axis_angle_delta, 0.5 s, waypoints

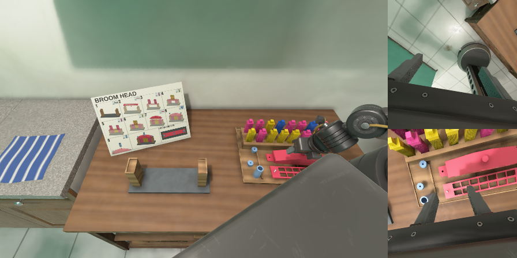R 257 -587 200, 31 -19 -93, -53 -85 0, 56. L 419 473 478, 0 0 -100, 0 -100 0, 110. Base. Head -30 50. Camera 117 -39 808, 56 -32 -77, -50 -87 0

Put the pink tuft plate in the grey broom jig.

right position: -4.5 -10.0 -6.2; rotation: -0.12 -0.13 -0.98 1.6
left position: 0.0 0.0 0.0
base: 0.0 0.0 0.0
